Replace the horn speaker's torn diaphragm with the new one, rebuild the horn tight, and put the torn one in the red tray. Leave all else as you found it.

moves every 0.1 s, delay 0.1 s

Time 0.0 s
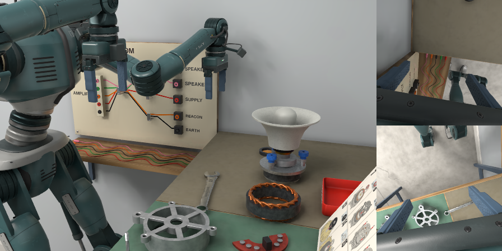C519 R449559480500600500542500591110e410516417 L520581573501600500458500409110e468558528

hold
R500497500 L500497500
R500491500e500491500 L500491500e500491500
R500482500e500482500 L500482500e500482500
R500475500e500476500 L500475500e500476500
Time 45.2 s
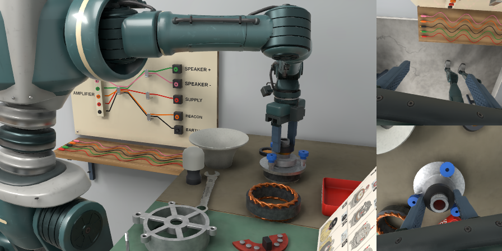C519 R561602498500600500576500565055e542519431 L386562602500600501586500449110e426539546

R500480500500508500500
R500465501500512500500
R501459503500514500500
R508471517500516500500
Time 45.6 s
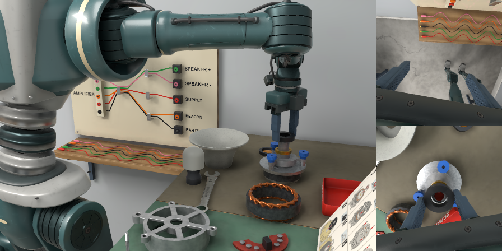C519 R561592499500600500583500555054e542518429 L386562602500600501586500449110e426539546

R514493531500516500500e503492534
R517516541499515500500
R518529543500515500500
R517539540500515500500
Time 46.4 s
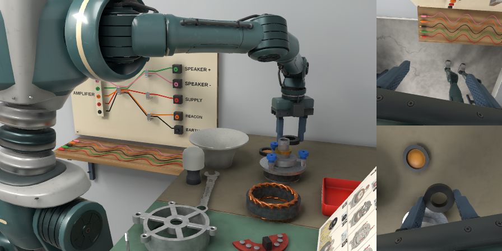C519 R572609524499600500599501514054e540524462 L386562602500600501586500449110e426539546

R501535501500513499500
R500522500500508500500
R500512500
R500505500
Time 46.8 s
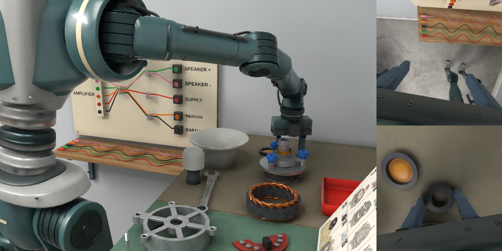C519 R572622525500600500600500499054e536534468 L386562602500600501586500449110e426539546

R500502499
hold
hold
R500502499500500500514
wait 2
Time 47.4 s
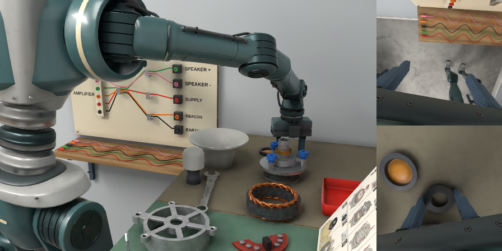C519 R572622526500600500600500499055e536534469 L385562602500600501586500449110e426539546

hold
R500493499500509500500
R500479498500525500500
R501466495500540500467
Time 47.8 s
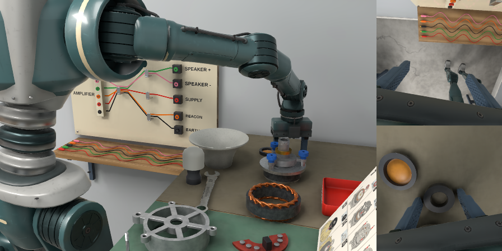C519 R572622525500600500600500495068e536534468 L386562602500600501586500449110e426539546

R501459489500550500500
R501459481500554500500e510469470
R501461474500555500500e510471466
R501463470500556500500e507475462 Le500500500
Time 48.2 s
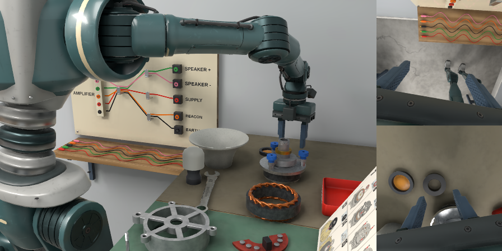C519 R573607521500600500576500435049e540523459 L385562602500600501586500449110e426539546

R501465469500556501500e504482461
R501465468500556501500e502483462
R501466467500555500500
R501473467500555500500
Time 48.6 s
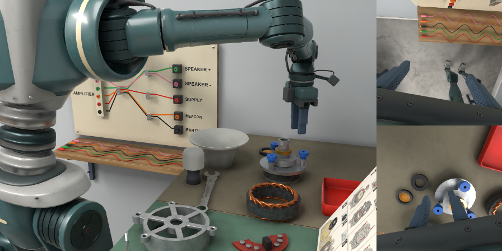C519 R573591508500600500507500400035e542514443 L386562602500600501586500449110e426539546

R502485467500556500500
R501504474500556501500
R501527486500556501500
R500541496500555501500e501507506
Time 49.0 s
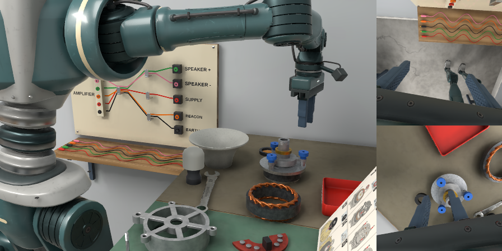C519 R573585495500600500434500425035e541513429 L385562602500600501586500449110e426539546

R500541500500556500500e502506512
R500528501500543500500
R500513500500523500500
hold
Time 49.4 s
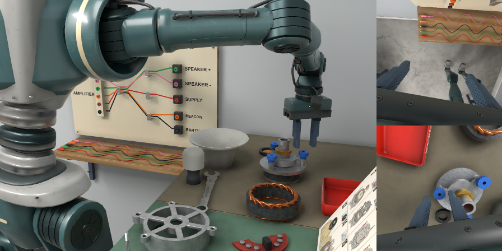C519 R573600494500600500401500488035e542516432 L386562602500600501586500449110e426539546

hold
hold
R500500500
R500501500
R500508501500501500500
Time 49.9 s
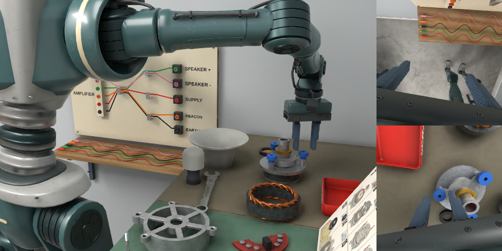C519 R573601494500600500400500495035e542516433 L386562602500600501586500449110e426539546

R500514501
R500513501500501500500
R500507500500501500485
R500503500
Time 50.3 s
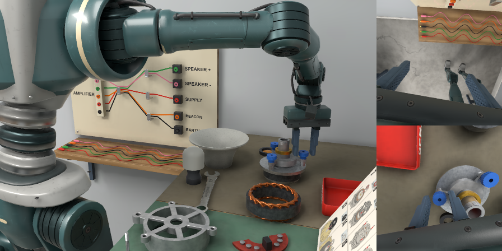C519 R573605495500600500400500496035e542518434 L386562602500600501586500449110e426539546

R500501500
hold
R500500500500495499500
R500500500500475499500
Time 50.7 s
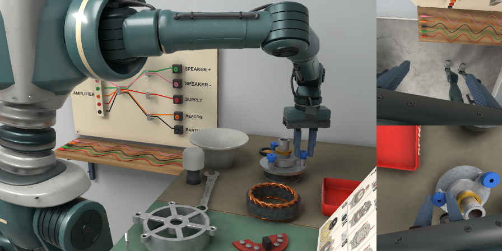C519 R573606494500600500400500496025e542518435 L385562602500600501586500449110e426539546

R500500500500452500494
R500500500500439500500
R500500500500436500500e499499501
R500500500500437500500
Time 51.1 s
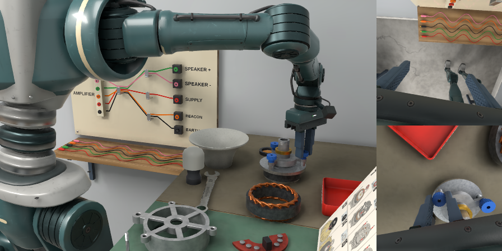C519 R573606494500600500425500434025e542519434 L386562602500600501586500449110e426539546

R500500500499437500500
R500500500499437500500
R500500500499438500500
R500500500499437500500
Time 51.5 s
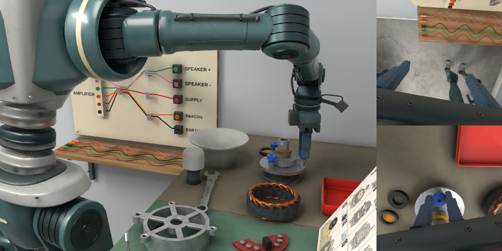C519 R573605495500600500504500400025e542519434 L386562602500600501586500449110e426539546

R500500500499437499500e501500501
R500500500499437499500
R500500500499436499500
R500500500499437500500
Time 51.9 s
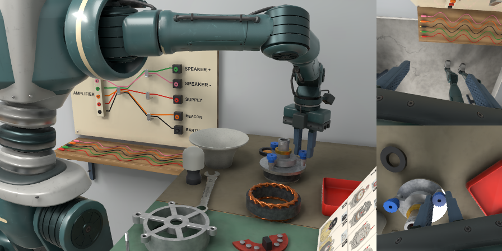C519 R573605495500600500580500440025e542519434 L386562602500600501586500449110e426538546

R500500499499436500500e501499500
R500500499500437499500
R500500499500438499500
R500500500500437499500
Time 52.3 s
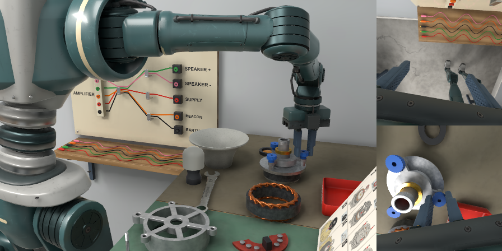C519 R573605495500600500597500526025e542520434 L386562602500600501586500449110e426539546

R500500500500436499500
R501500500499437499500e501497501
R501500500499437499500
R501500500500437500500
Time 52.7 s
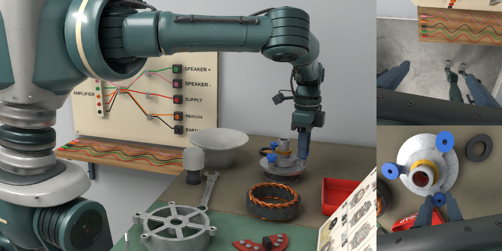C519 R573605495500600500540500592025e542520433 L385562602500600501586500449110e426539546

R501500500499436500500
R501500500499437500500
R501500500499441500500
R501500500500462499500
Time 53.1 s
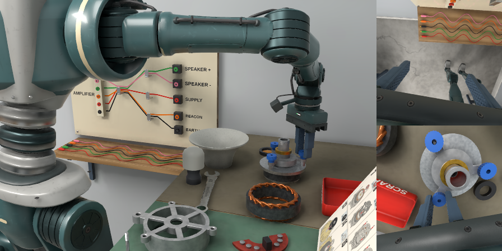C519 R573605495500600500453500588025e542521433 L385562602500600501586500449110e426539546

R501500500500485499500
hold
hold
R501500500500525500510e501496502
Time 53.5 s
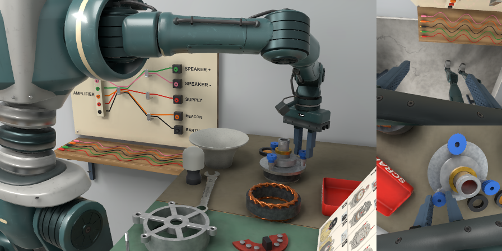C519 R573605495500600501434499575024e542521433 L385562602500600501586500449110e426539546

R501500500500550500508
R500500500500563500500
R499500500500563500500
R500500500500562500500
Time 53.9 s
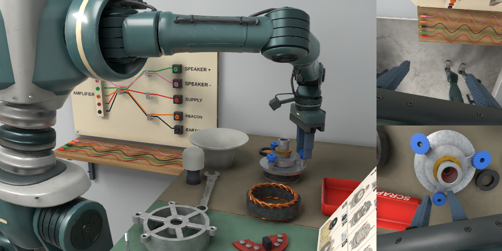C519 R573605494500600500495500600032e542520433 L386562602500600501586500449110e426539546

R500500500500563500500e501497501
R500500500500563500500
R500500501501563500500
R500500501501563500500
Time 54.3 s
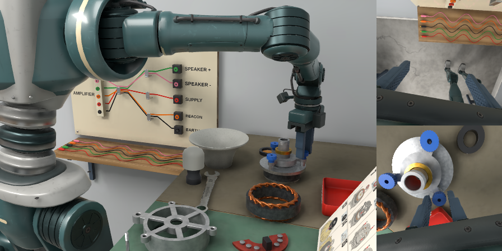C519 R573605495500600500575500566032e542520433 L386562602500600501586500449110e426539546

R500500500500563500500
R500500500500563500500e501497501
R500500500500563500500
R500500500501563500500
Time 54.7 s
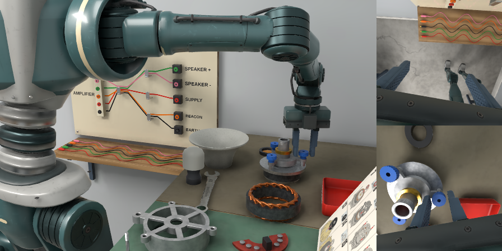C519 R573605495500600500599500483032e542520434 L386562602500600501586500449110e426539546

R500500499501564500500
R500500499500564500500e501498500
R500500500500563500500
R500500501500562500500
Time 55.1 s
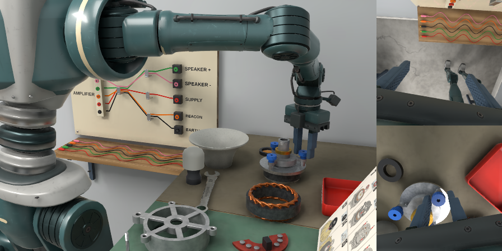C519 R573605494500600500547500412032e542519433 L386562602500600501586500449110e426539546

R500500500501563500500e500497501 Le500501500
R500500500501563500500
R500500500500563500500
R500500500500563501500
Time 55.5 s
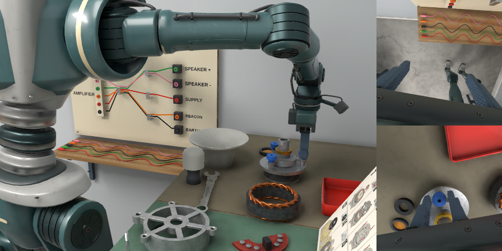C519 R573605495500600500460500408032e542518434 L386562602500600501586500449110e426539546

R500500500500563500500
R500500500500563500500e500497501 Le500501500
R500500500501554500488
R500500500501514500500
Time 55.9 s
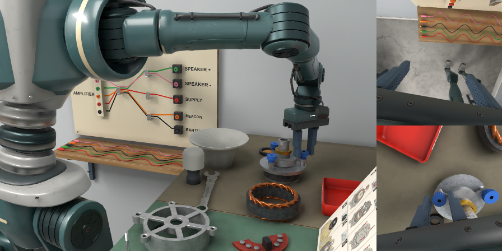C519 R573605494500600500404500472032e542518434 L386562602500600501586500449110e426539546

R500500500500468500500
R500500500499442500500
R500500500499438500500e499499501
R500500500499437500494
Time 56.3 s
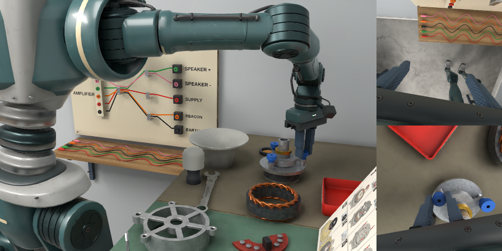C519 R573605495500600500424500435025e542519434 L386562602500600501586500449110e425539546

R500500500500436500500
R500500500500436500500
R500500500499437500500
R500500500499437500500e500500500
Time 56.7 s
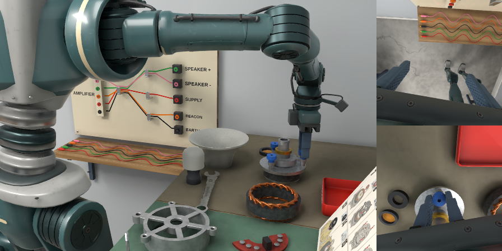C519 R573605495500600500503500400025e542519434 L386562602500600501586500449110e425539546

R500500500500436499500
R500500500500437499500
R500500500499437500500
R500500500499436500500e501499501
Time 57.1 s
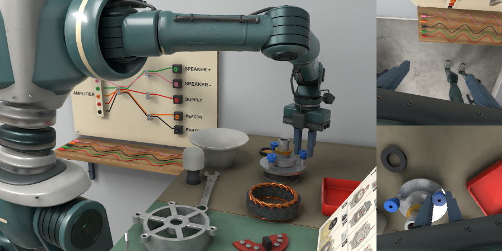C519 R573605495500600501581500441025e542520433 L385562602500600501586500449110e425539546

R500500500499437499500
R500500500500437499500
R500500500500437500500
R500500500500437500500e501499500
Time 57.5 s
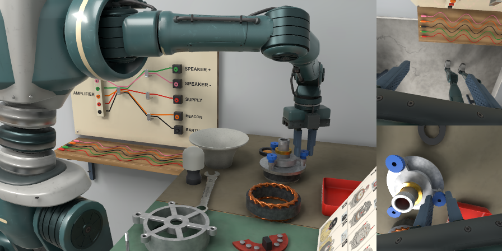C519 R573605495500600500597500526025e542520433 L386562602500600501586500449110e425539546

R500500500500437500500
R500500500500437500500
R500500500500436499500
R500500500500437499500
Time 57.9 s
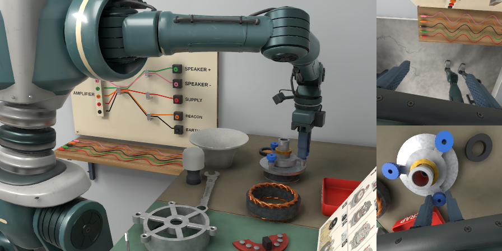C519 R573605495500600500540500592025e542520433 L386562602500600501586500449110e425539546

R500500500499437500500e500498500
R500500500499437500500
R500500500499441500500
R500500500499462499500
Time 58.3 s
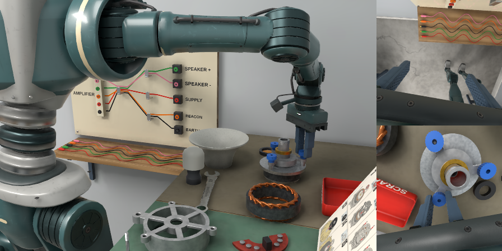C519 R573605495500600501454499589025e542520433 L386562602500600501586500449110e425539546

hold
R500500500500497500500
hold
hold
R500500500500525500510
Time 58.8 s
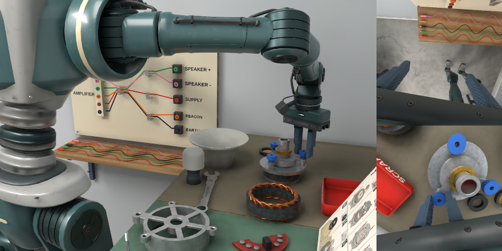C519 R573605495500600500434500575025e542521433 L385562602500600501586500449110e425539546

R500500500500550500508
R500500500500563500500e501498502
R500500500500563500500
R500500500501563500500
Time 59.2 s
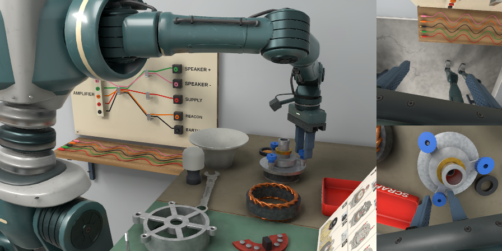C519 R573605494500600500484500599033e542520433 L385562602500600501586500449110e425539546

R500500500501563500500
R500500500500563500500e501498502
R500500500500564500500
R500500500501563500500
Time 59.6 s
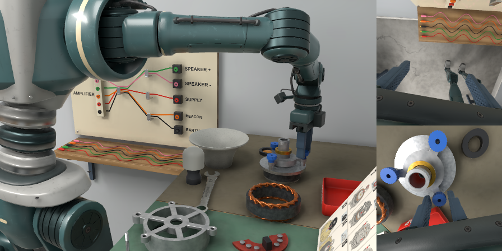C519 R573605494500600500567500574033e542520433 L386562602500600501586500449110e425539546

R500500500501563500500
R501500500500563500500e501497501
R501500500500563500500
R500500501501563500500
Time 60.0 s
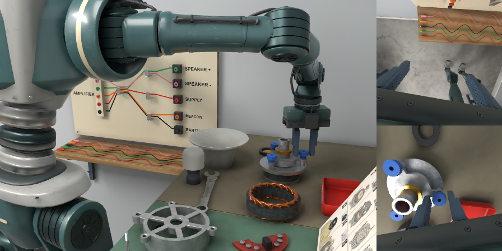C519 R573605494500600500600500494033e542520433 L386562602500600501586500449110e425539546

R499500500501564500500
R500500499500563500500e501497501
R500500500500562500500
R500500501501563500500
